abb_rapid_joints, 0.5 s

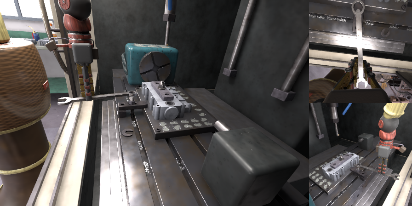R joints 33 11 43 102 0 24 -42, 417 -249 116, 0 0 -100, 17 -99 0, 16. Torso joints 357. Camera 494 -785 359, 29 84 -47, 96 -28 8
MoveAbsJ [32.8,10.9,43.0,101.9,-0.2,23.9,-42.3], vmax, fine, tool0;
g_MoveTo 15.7;
Set_torso [357.1];

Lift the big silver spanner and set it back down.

MoveAbsJ [36.1,17.2,39.3,93.2,-0.4,29.8,-44.8], vmax, fine, tool0;
g_MoveTo 0.0;
